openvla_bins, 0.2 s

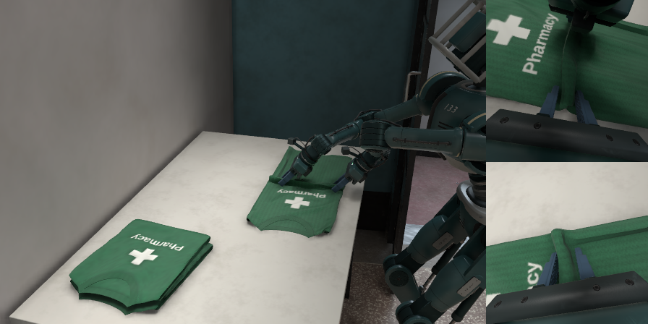R 152 69 1883, -61 63 48, 27 -40 88, 31. L 342 89 1834, -61 62 49, 29 -40 87, 31. Base. Camera 1658, -1 -91 -41

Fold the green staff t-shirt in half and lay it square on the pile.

128 128 128 128 129 128 69 128 128 128 128 128 127 69 128 128 128
